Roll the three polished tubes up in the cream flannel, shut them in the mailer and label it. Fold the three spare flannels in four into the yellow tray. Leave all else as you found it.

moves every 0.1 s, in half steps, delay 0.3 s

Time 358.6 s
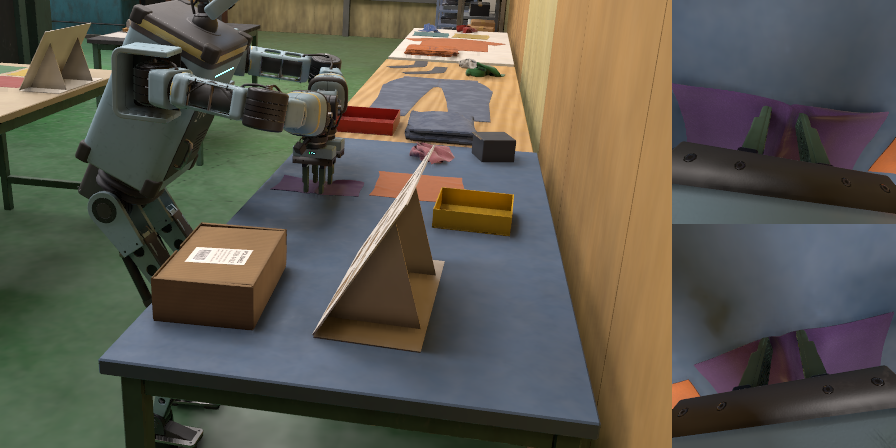C520 R491665766500600500403500524026e462594696 L498666790500600500597500475025e496598865

R500506498500500500494 L500506500500500500495
hold
hold
hold
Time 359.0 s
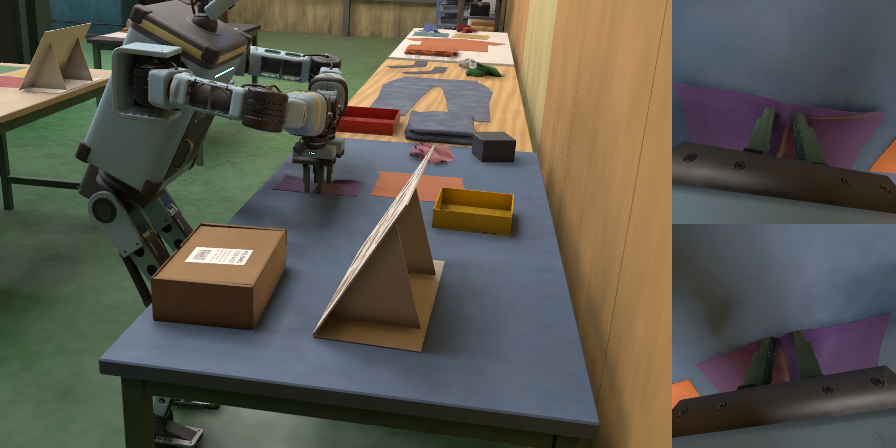C520 R491665766500600501403500524020e462594695 L498666790500600500597500475021e496598865

R500506498498500500494 L502506500500500500493
hold
hold
hold
R500506498500500502495 L500506502500500502495
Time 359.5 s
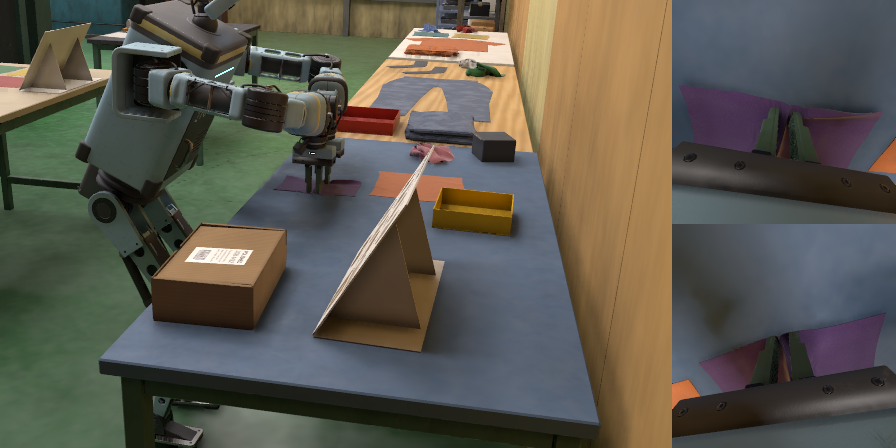C520 R491665766501600500403501524014e462594696 L498666789501600500597499475014e496598865

hold
hold
hold
R502506498500500500495 L500506502502500500495
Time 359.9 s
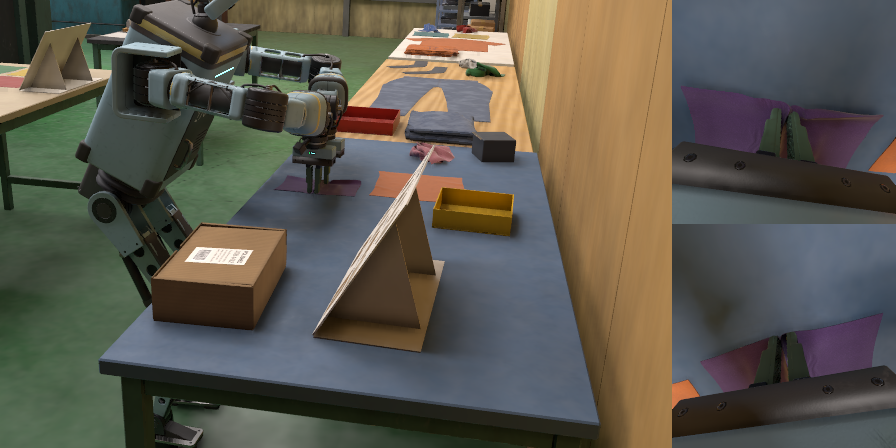C520 R491665766500600500403500524009e462594696 L498666789500600500597500475009e496599865

R502506498500500500495 L500506502502500500495
hold
hold
hold
hold
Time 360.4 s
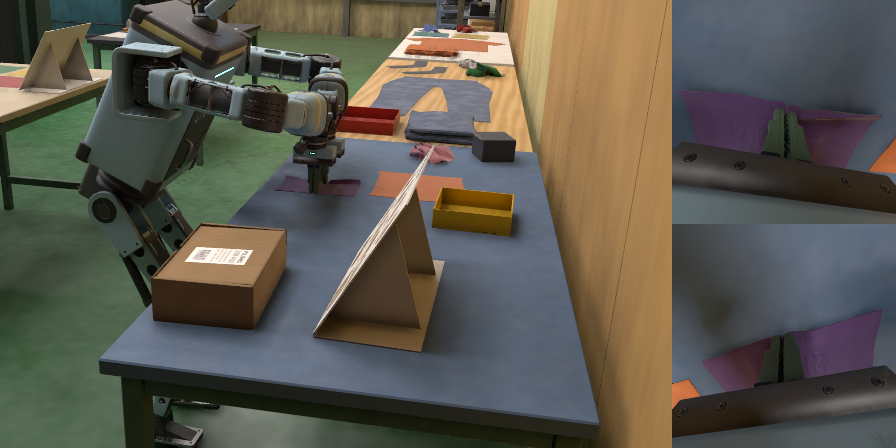C520 R491665766500600501403500524002e462595695 L498666789500600500597500475003e496598865

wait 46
R500492498 L500492502
R500478498 L500478502
R500468500 L500468500
R498468500 L500468500
R500480500 L500480500
hold
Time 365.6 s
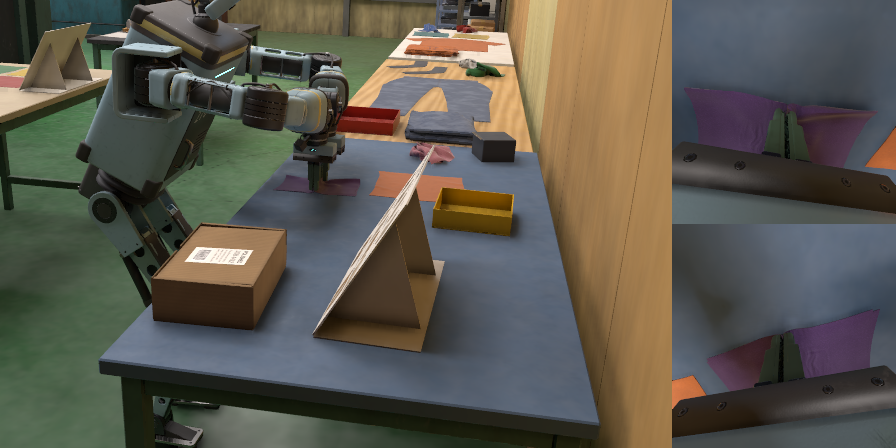C520 R491661766500600501403500524002e462593695 L498662790500600500597500475002e496596865

R500500500
hold
R500498500 L500498500
R500488500 L500488500e500486502
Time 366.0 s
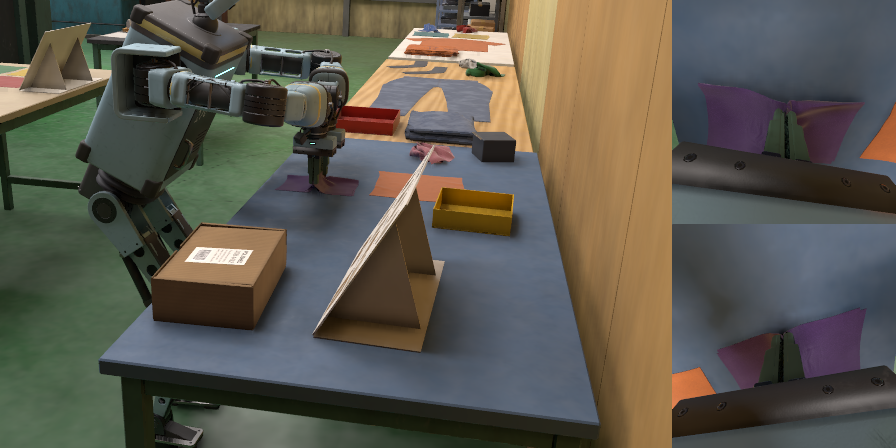C520 R491659766500600501403500524002e462591695 L498660790500600500597500475002e496595866

R500478500 L500478500
R500472500 L500472502
R500474498 L500472502
R500472498 L500472500
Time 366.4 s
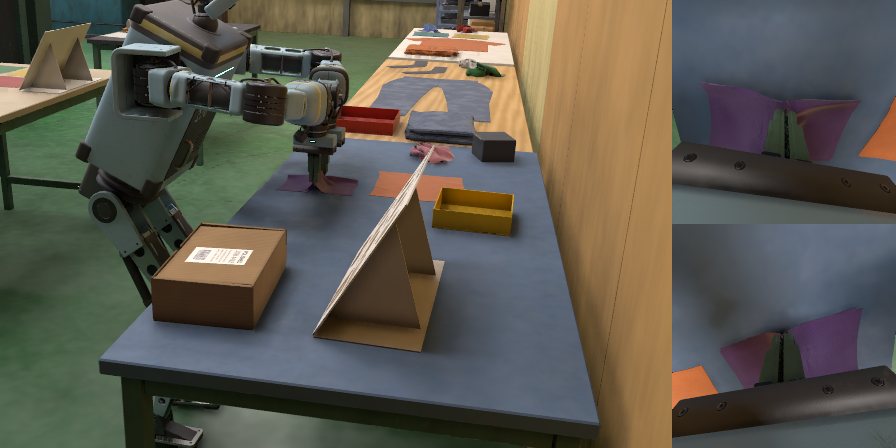C520 R491656766500600501403500524002e462590695 L498657789500600500597500475002e496593866

R500474500498502500500 L500476500
R500484500 L500484500
hold
hold
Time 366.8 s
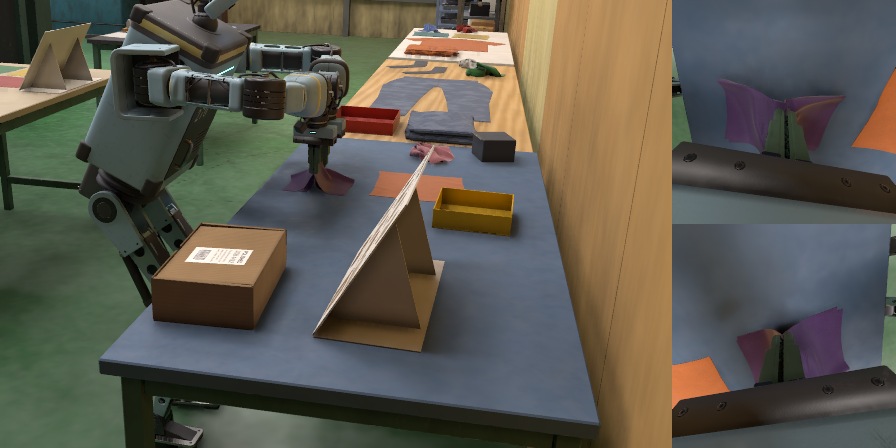C520 R491650766500600500403500525002e462587694 L498651790500600500597500475002e496590866

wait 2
R500504500500500500528
R500508500500500500540
R500512500500500500540
R500518500500498500527
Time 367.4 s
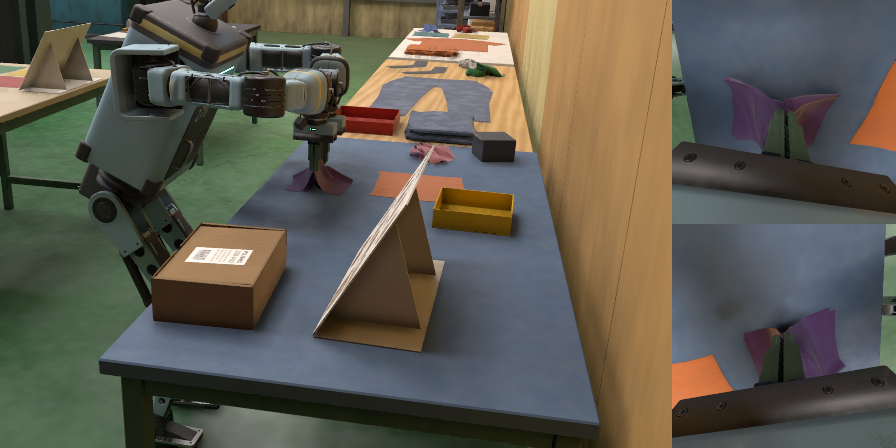C520 R491649766500600500403500525002e462586695 L498650790500600500597500475002e496590866

R500522500e502504502
R500522500
R500512500
hold
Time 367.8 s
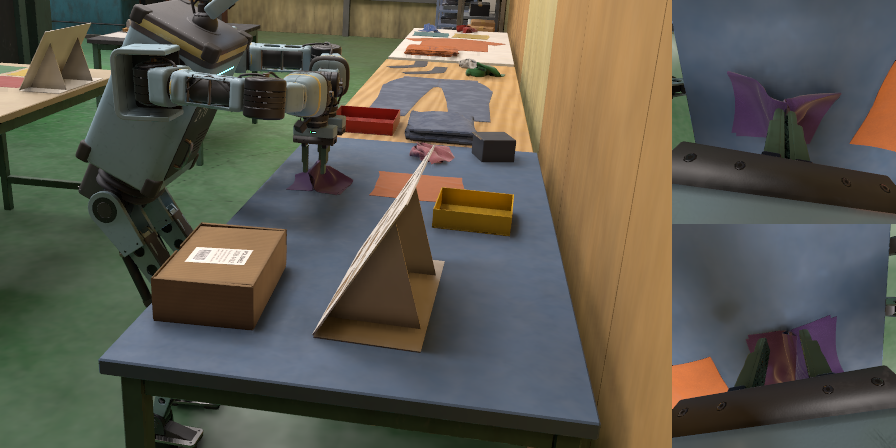C520 R491652766500600500403500524044e462588695 L498650790500600500597500475002e496590866

hold
R496506508512502496500
R494512516522500494497
R496514514518500496500
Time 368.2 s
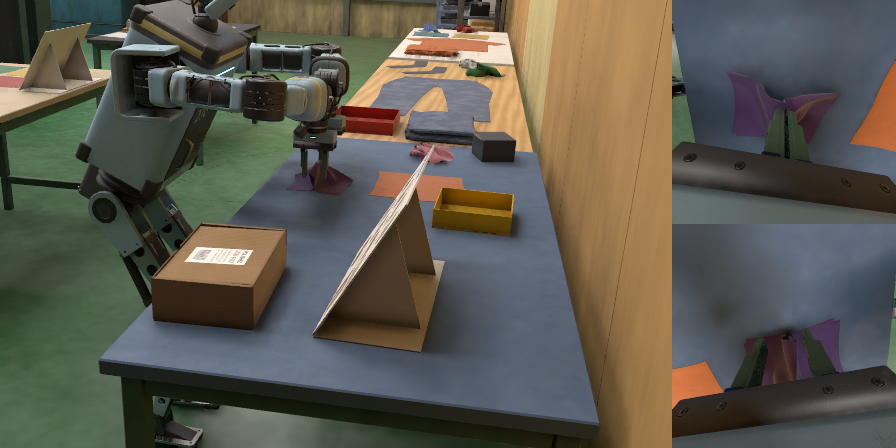C520 R491655766500600500403500524044e462588695 L498650790500600500597500475002e496590866

R500512512512500498495
R502508510510500496500
R502506506508500496500
R502502502506500498500
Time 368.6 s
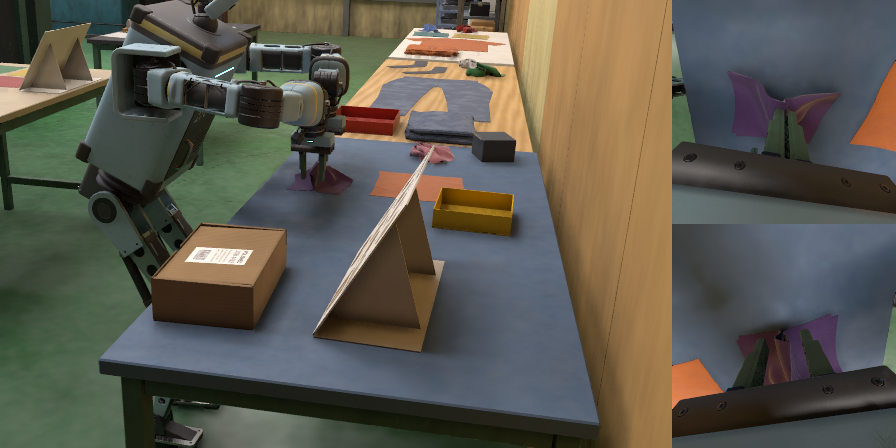C520 R490657768503599512403500525036e459593691 L498650789500600500597500475002e496590866

R500500502
hold
R500500500500500502489
hold
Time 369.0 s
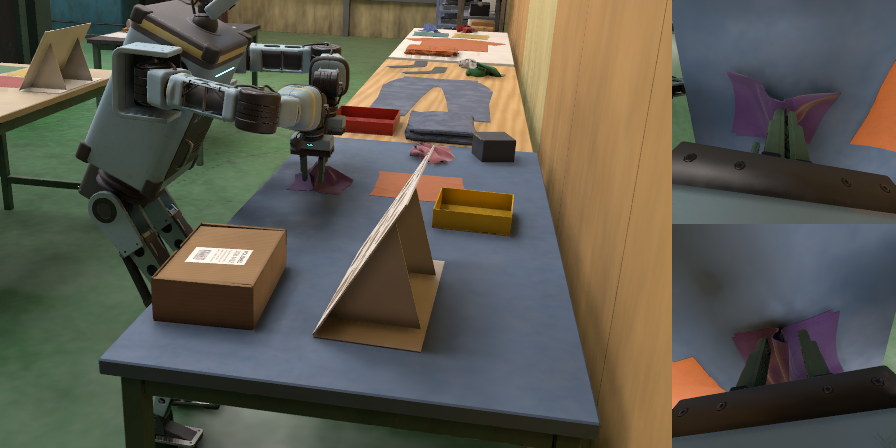C520 R491658770505598517403500525036e458594689 L498650790500600500597500475002e496590866

hold
hold
R500500500500500500489
hold
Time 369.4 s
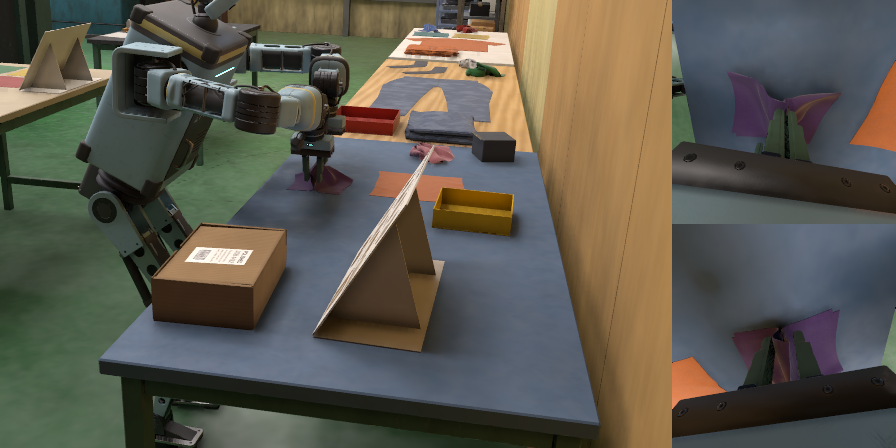C520 R491658770504598517403500525025e458594689 L498650790500600500597500475002e496590866

R500500500500500500493
R500500500500500500493
hold
hold
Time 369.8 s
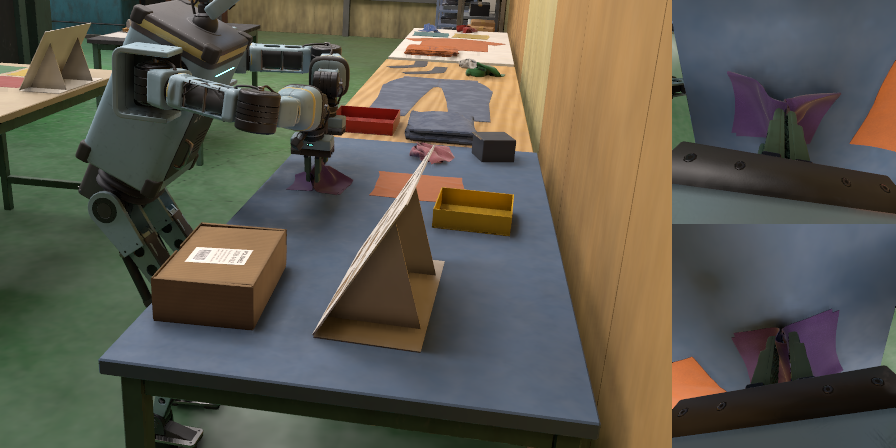C520 R491658770504598517403500525007e458594689 L498650790500600500597500475002e496590866

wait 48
R500492500
R502484500
R504480498
R504480498
R502480498
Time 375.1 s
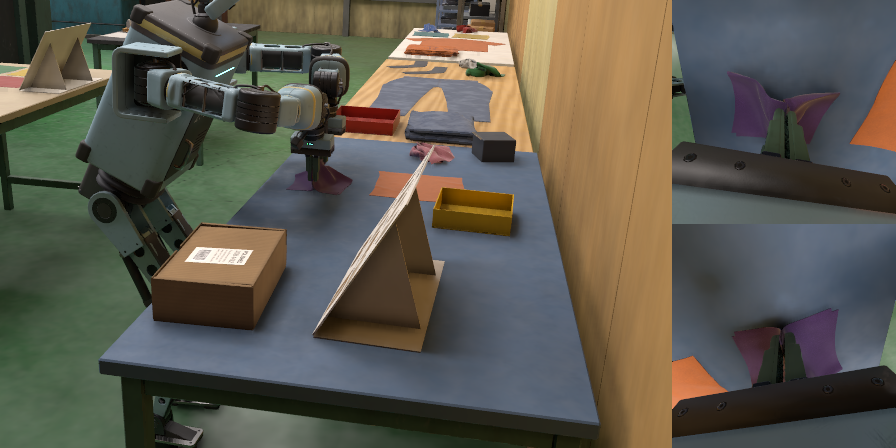C520 R491656770504598517403499525005e458593689 L498650790500600500597500475002e496590866

R502484500
R502490500
R500496500
hold
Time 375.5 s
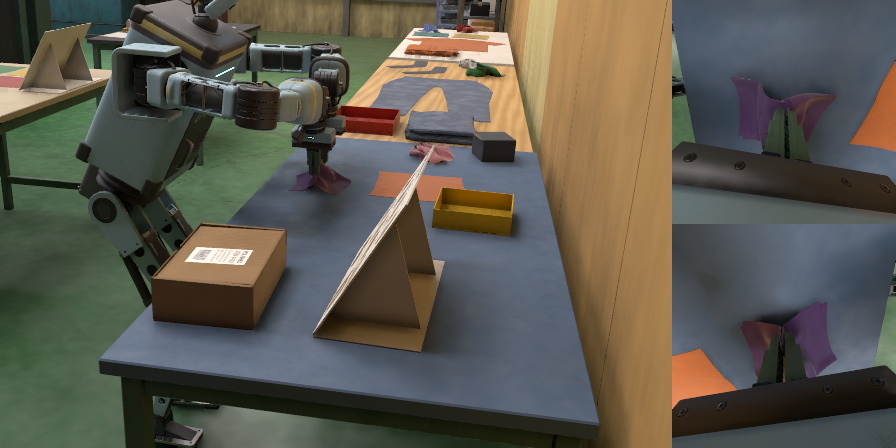C520 R491652769504598517403500525005e458591689 L498650790500600500597500475002e496590866

hold
R500490498 L500488502
R500482496 L500474502
R500476494 L500468500
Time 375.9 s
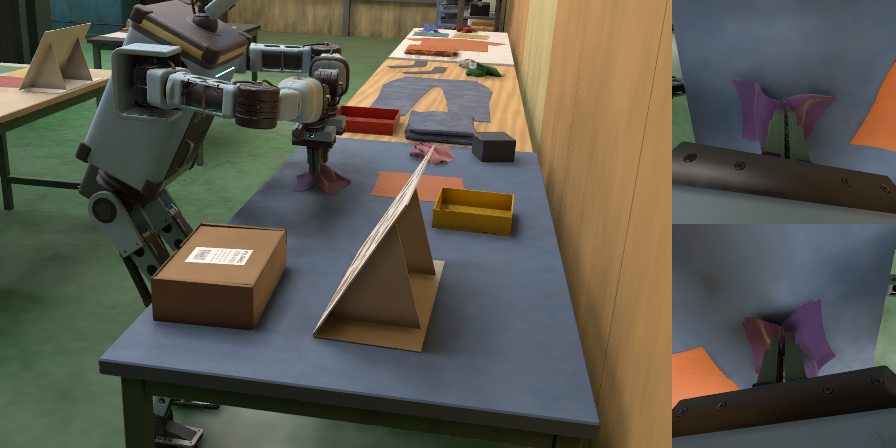C520 R491652769504598517403500525005e458591689 L498650790500600500597500475002e496590866

R500472494 L500466502
R500470496e498476496 L502464502e498474502
R500468498 L502462502
R502464498 L500460502
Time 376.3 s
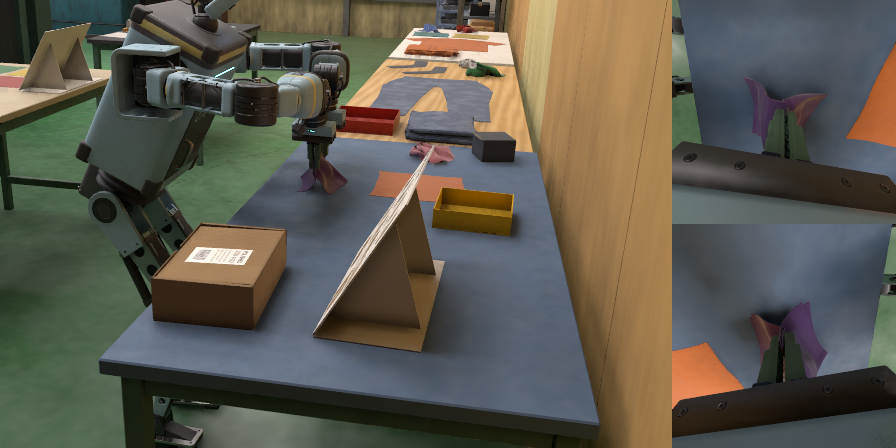C520 R491647768504598517403500525005e457589688 L498644790500600500597500475002e496587866

R502460498 L500458502
R502456500 L502456502
R504452500498500500500 L500454504
R504448500 L500450504
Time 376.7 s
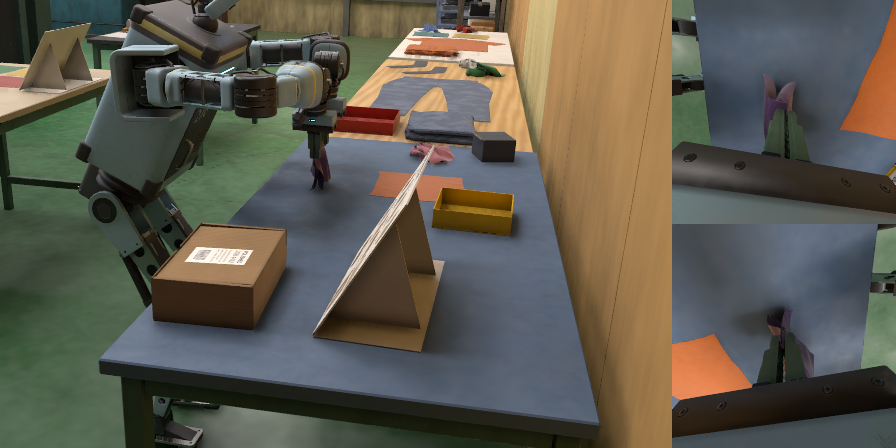C520 R492638768504598517403500525005e457584688 L498635790500600500597500475002e496581867

R504450500 L500450502
R502468500 L500470500
hold
L502500500
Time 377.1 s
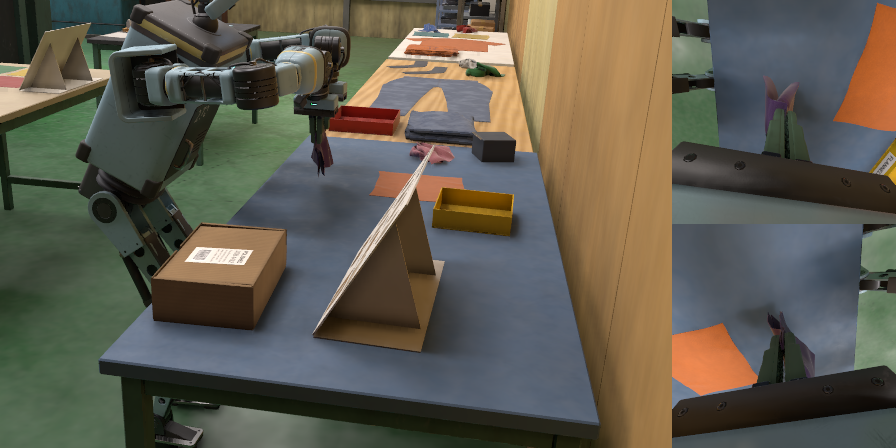C520 R492627768504599517403500525005e457579689 L498624790500600500597500475002e495576867

hold
hold
hold
hold
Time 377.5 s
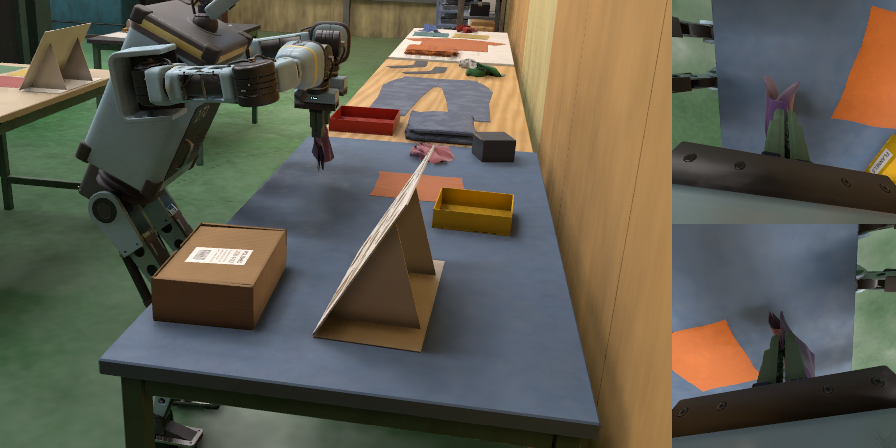C520 R492626768504599517403500525005e457578689 L498622790500600500597500475002e495576867

hold
hold
hold
hold
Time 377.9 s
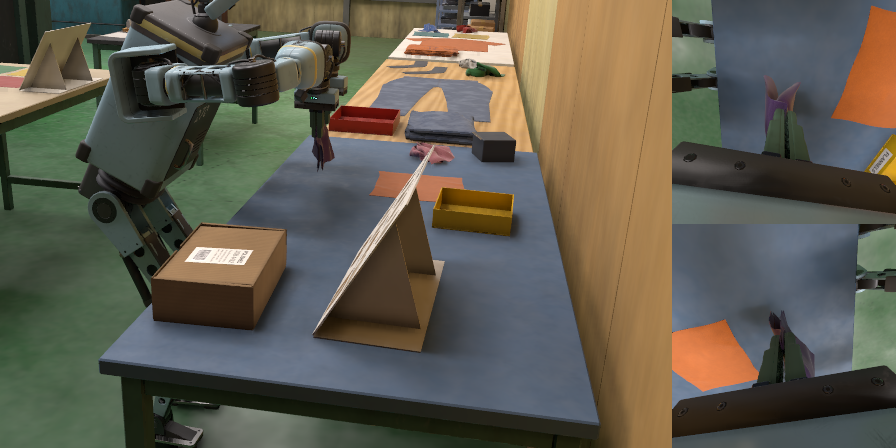C520 R492626768504599517403500525005e457578689 L498622790500600500597500475002e495576867

hold
hold
hold
hold
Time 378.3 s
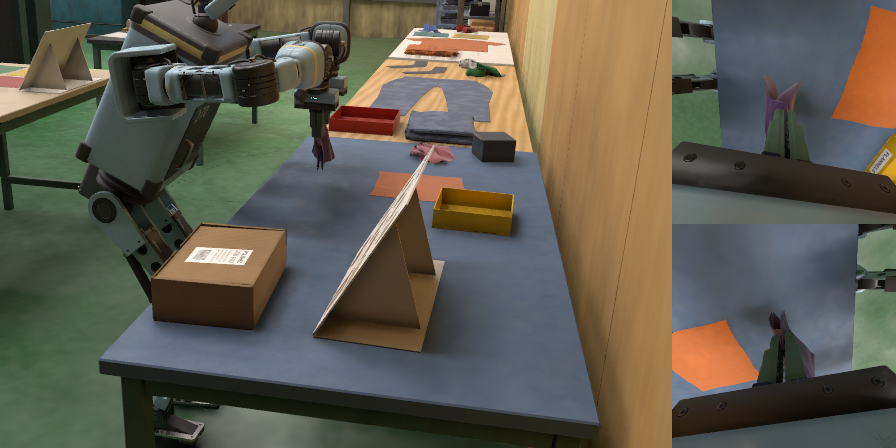C520 R492626768504599517403500525005e457578689 L498622790500600500597500475002e495576867

B503498500
B510493500
R502500496 B518486500
B527479499
B534474499
L502502498 B539470499
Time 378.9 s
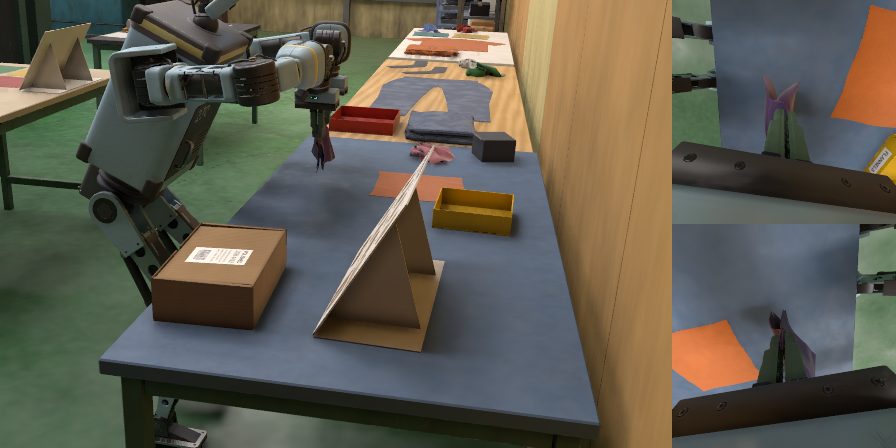C520 R494626766504599516403500525005e461578685 L500622789500600499597500475002e499576863

B542468499
B544467499
B544467499
B541468499
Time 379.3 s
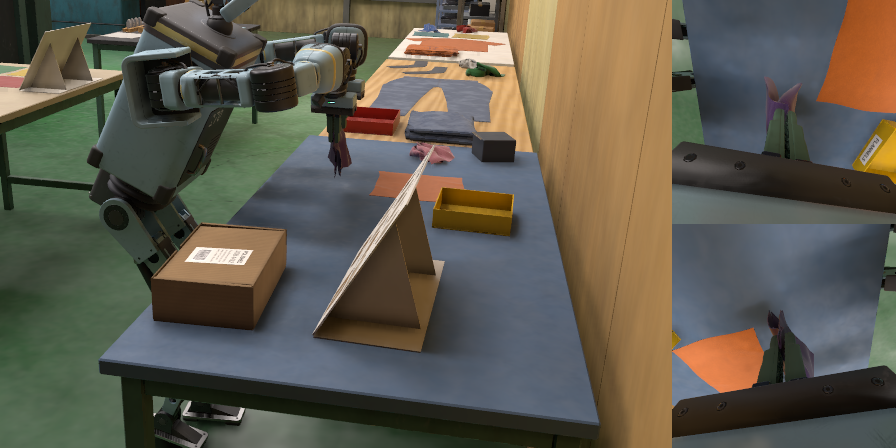C520 R508626751504599517403500525005e474578669 L513622773500600500597500475002e513576847

B537471500
B532475500
B526480499
B518486499
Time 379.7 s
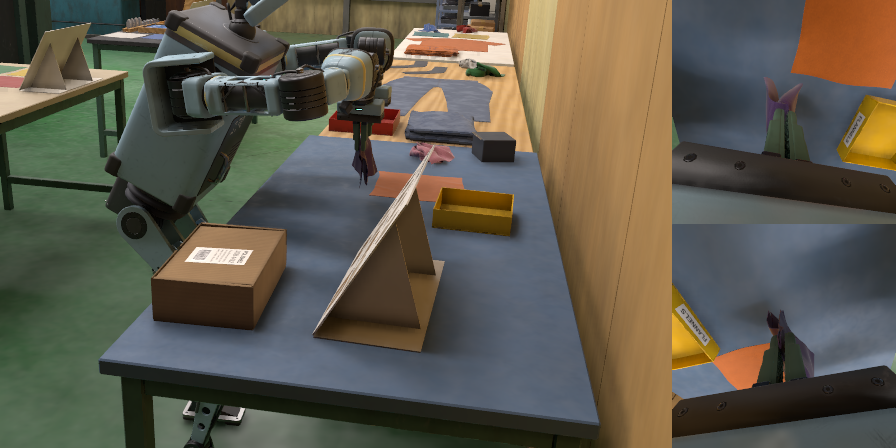C520 R524626733504598517403500525005e490578652 L530623755499600500597500475002e529576830

B509493500
hold
L496498506500500498500
hold
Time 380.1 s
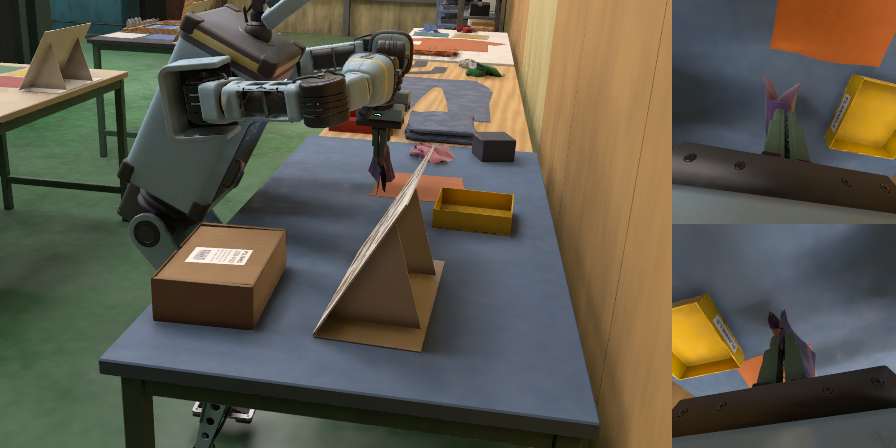C520 R533626722504598517403499525005e497578644 L539623745499600500597501475002e536576821

hold
hold
hold
hold
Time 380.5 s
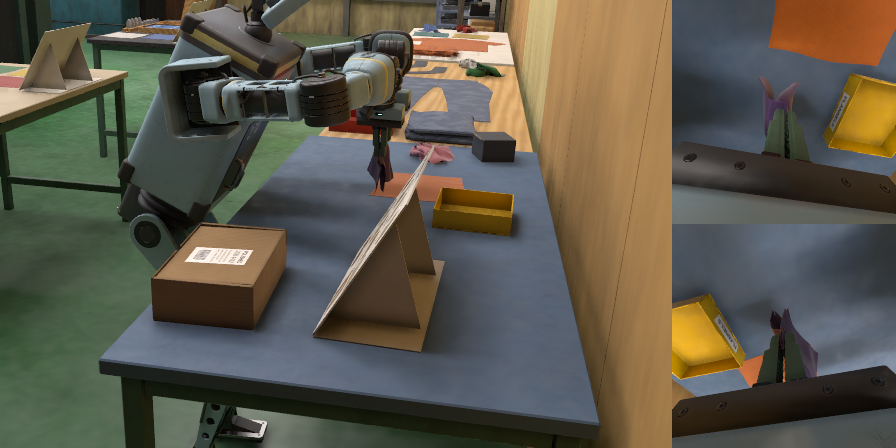C520 R532626723504599517403500525005e497578644 L538622746500600500597500475002e536576822

hold
L500500500
E490495
R500500500 E470485
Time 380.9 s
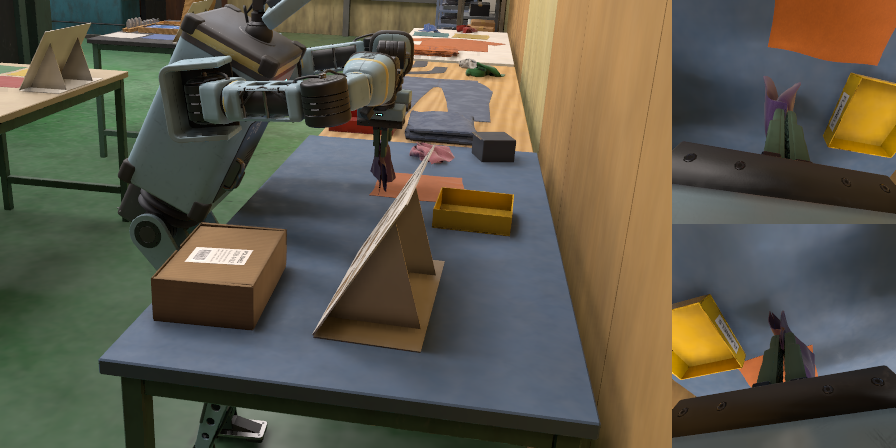C520 R532626723504599517403500525005e497578644 L538623745500600500597500475002e536576822

E454477
E455477
hold
hold
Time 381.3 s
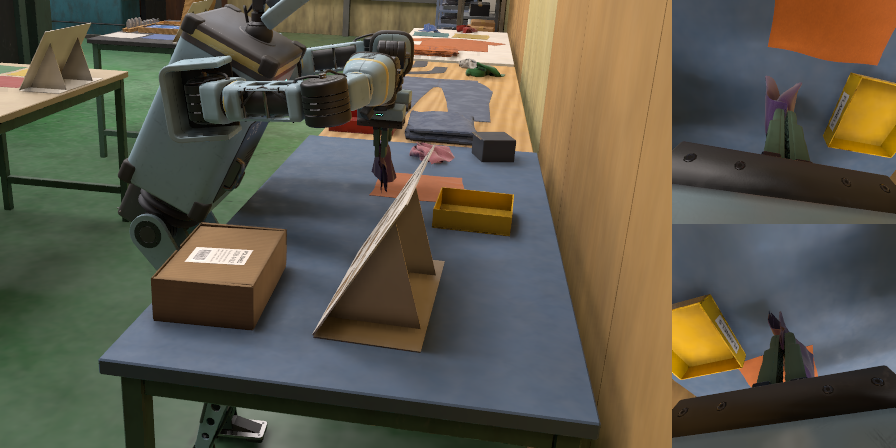C520 R532626723504599517403500525005e497578644 L538623745500600500597500475002e536576822

hold
hold
hold
hold
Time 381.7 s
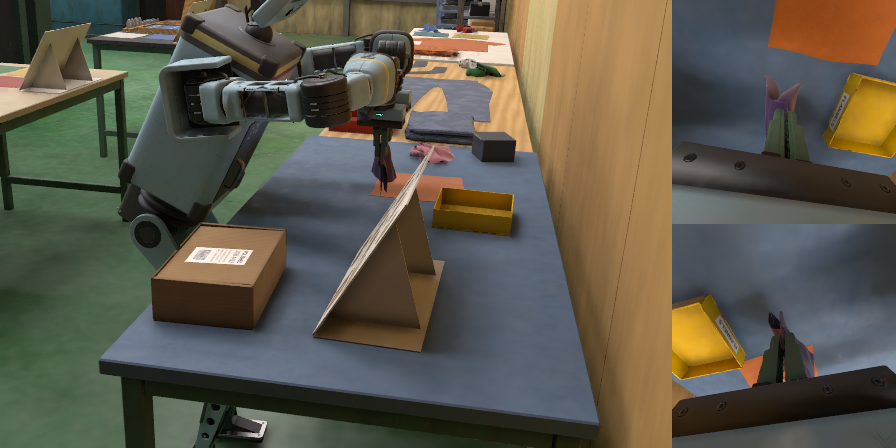C520 R532626723504599517403500525005e497578644 L538623745500600500597500475002e536576822

hold
hold
hold
hold
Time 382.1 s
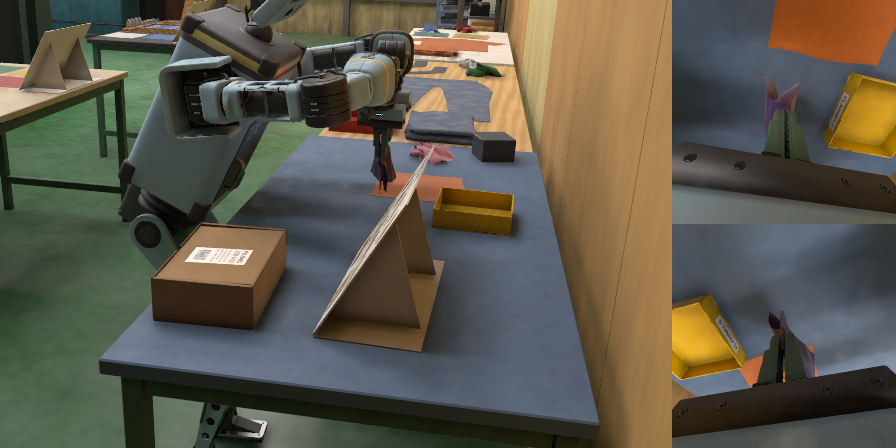C520 R532626723504599517403500525005e497578644 L538623745500600500597500475002e536576822

hold
hold
R526496495497500493500 L528498497499500492500
R553494492493500483500 L555496492495500483500
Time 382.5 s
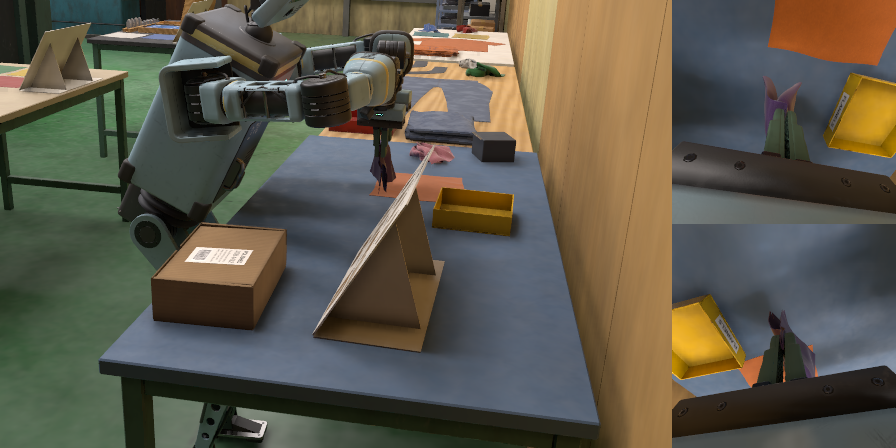C520 R532626723504599517403500525005e497578644 L538623745500600500597500475002e536576822

R563494490490500481500 L565494490494498481500
R563494490490500481500 L565494490494498481500
R561494489490500481500 L563496488496500478500
R561496489490498479500e507488515 L563498488496500478500e499492496
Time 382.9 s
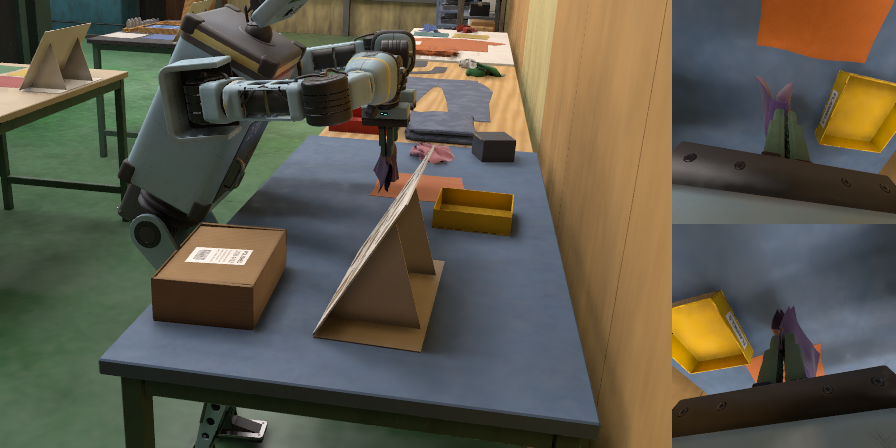C520 R540625722512598513404508525005e498577646 L546622744508600498596491475002e536575821

R561496489490498479500e507488513 L561496489494500481500e498490498
R561496489492500479500e507492513 L561496489494498481500
R559498487492502481500 L561498489494498481500
R559500487493502483500 L559500487494500481500
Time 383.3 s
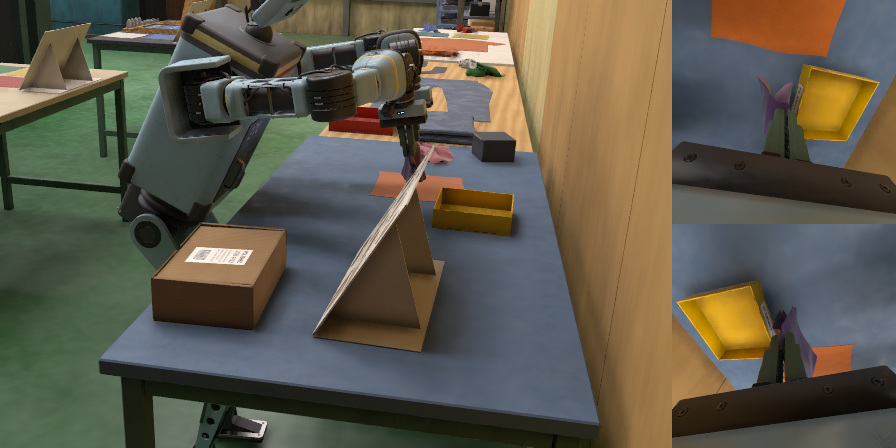C520 R554624719526596506406524523005e500575650 L560621742523597495594476476002e536574820

R559500487493502483500 L559500487494500481500
R559500487493502483500 L559500487495500483500
R559500487493500483500 L558500485497500482500
R559500487492500481500 L556502483496500480500
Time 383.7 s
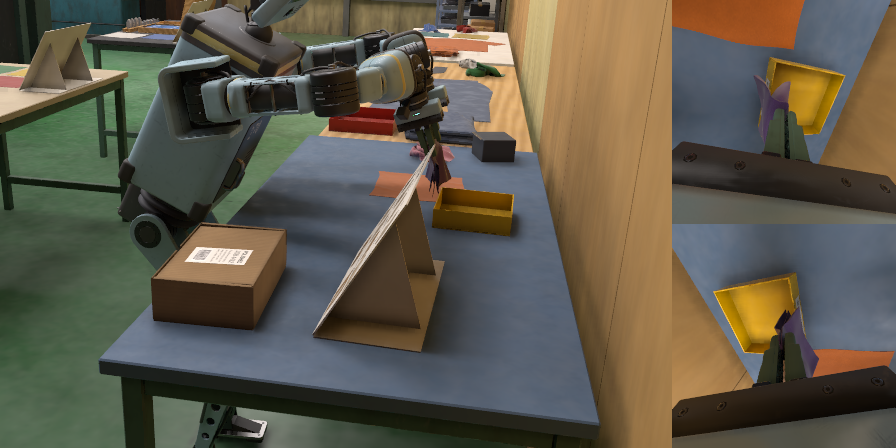C520 R567624717539592500410538522005e502575653 L573621739537593491590462478002e536575819

R558500485492502481500e507502513 L556502483494500481500
R556500485493502483500e510500519 L554502486495500483500
R556502485493502483500e510502519 L554504486495500483500
R552504486493502483500 L550504484495500483500
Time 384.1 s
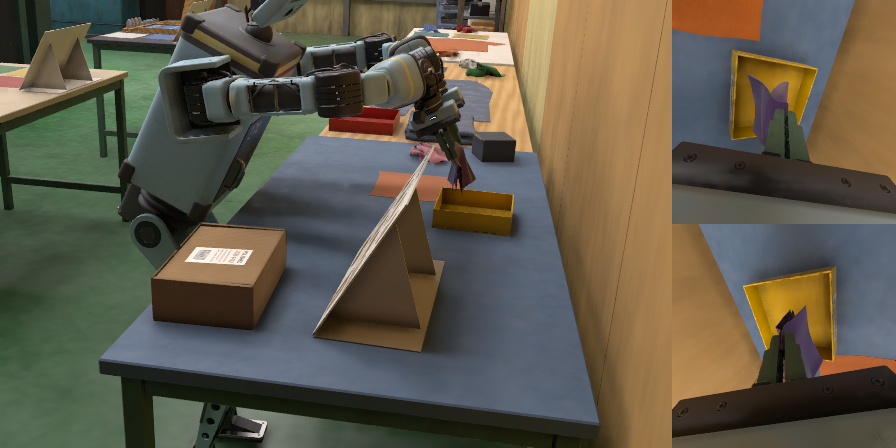C520 R580624714550586494416550521005e504576656 L586621736549586488584450480002e536577815

R531502492 L531502490
R509500496499500496500 L507500497499500496500
hold
L498500500
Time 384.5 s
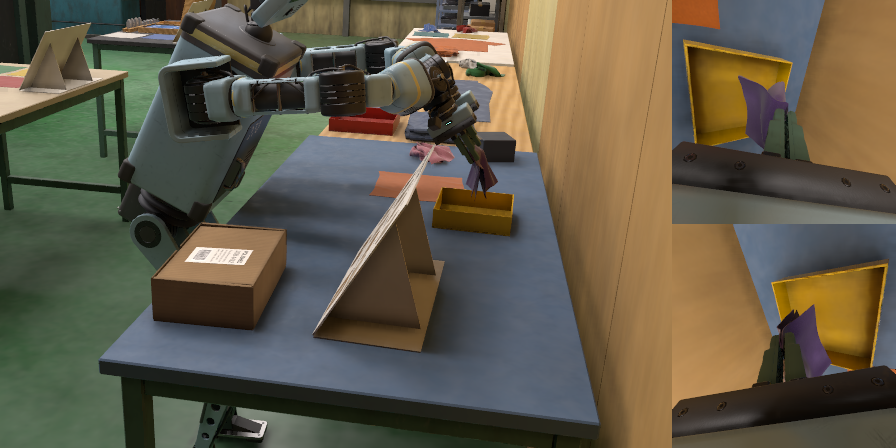C520 R591625710560579489423561519005e506577660 L597622733559579486577439481002e536579812

hold
hold
hold
hold
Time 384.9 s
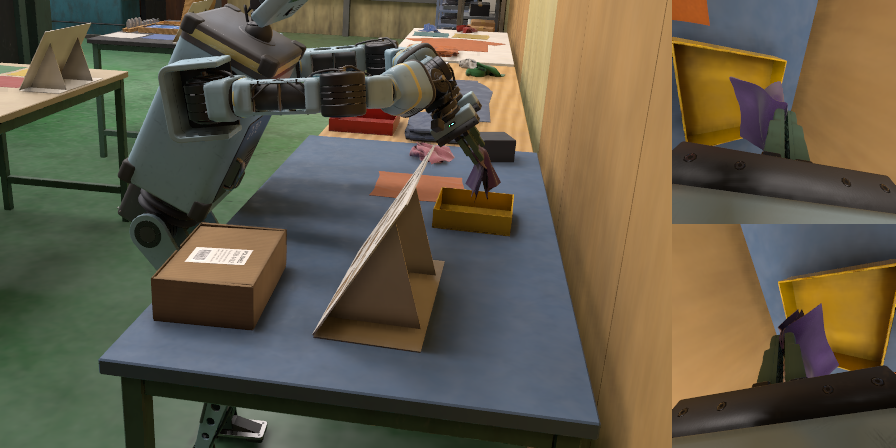C520 R592625710561579489423562519005e506577660 L598622733560579486577438481002e536579812

hold
hold
hold
hold
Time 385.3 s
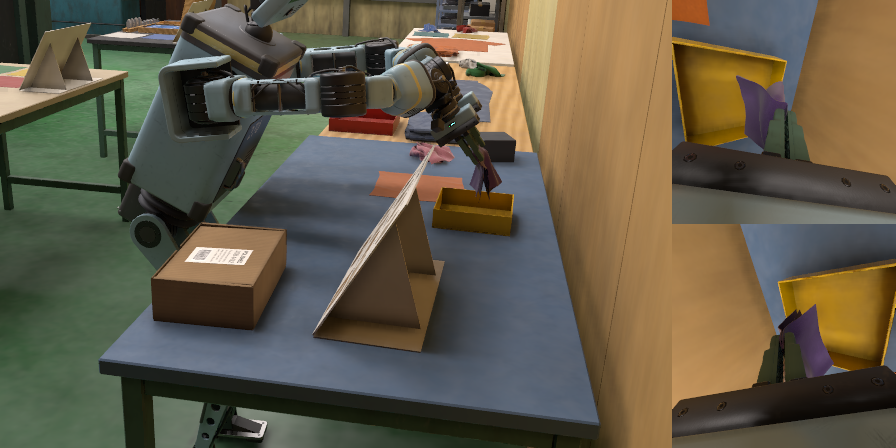C520 R592625710561579489423562519005e506577660 L598622733560579486577438481002e536579812

hold
hold
hold
hold
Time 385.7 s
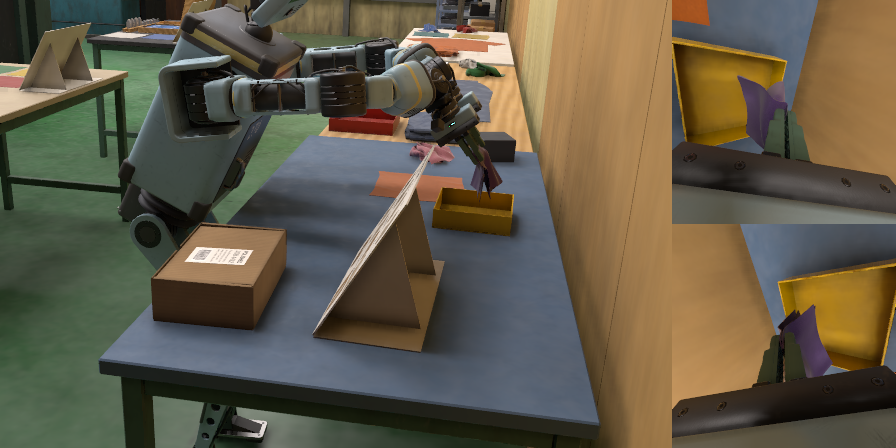C520 R592625710561579489423562519005e506577659 L598622733560579486577439481002e536579812

hold
hold
hold
hold
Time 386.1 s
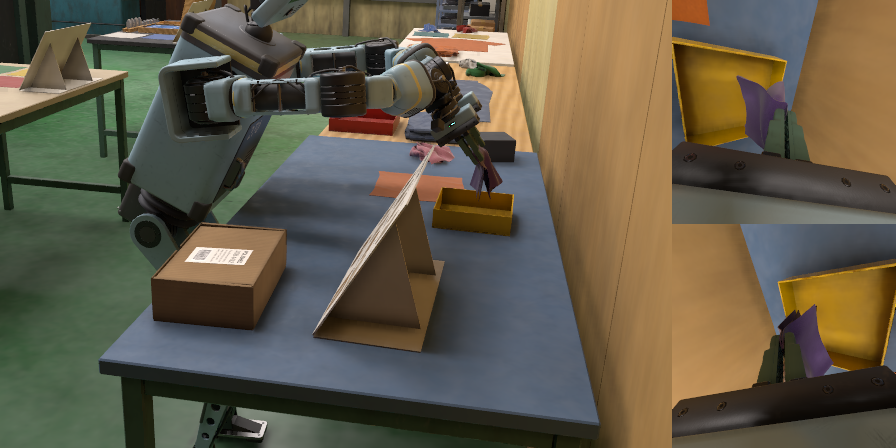C520 R592625710561579489423562519005e506577659 L598622733560579486577439481002e536579812

hold
hold
hold
hold
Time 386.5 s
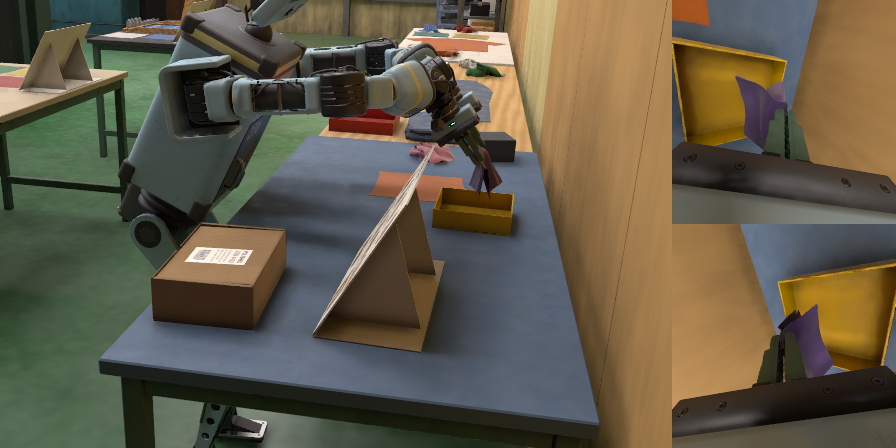C520 R592625710561579489423562519005e506577659 L598622733560579486577439481002e536579812

hold
hold
hold
hold
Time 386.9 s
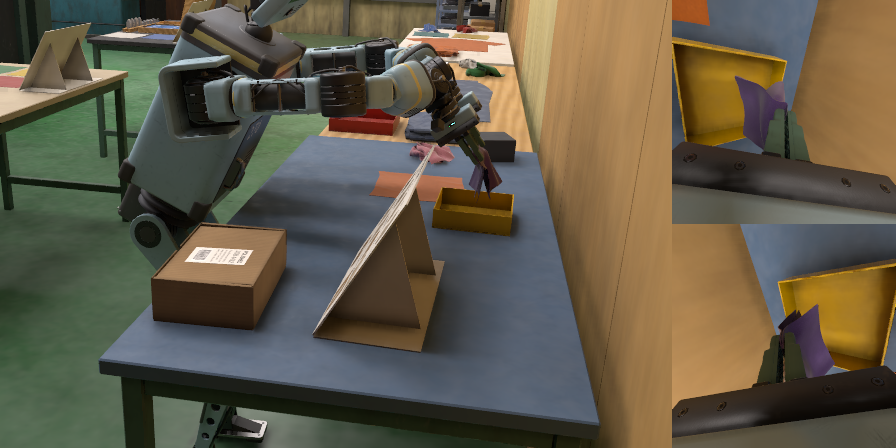C520 R592625710561579489423562519005e506577660 L598622733560579486577439481002e536579812

hold
R518500497499500496500 L517500495499500496500
R535500491499500492500 L535500491496500491500
R539504491496500491500 L539504491496500491500e499502486
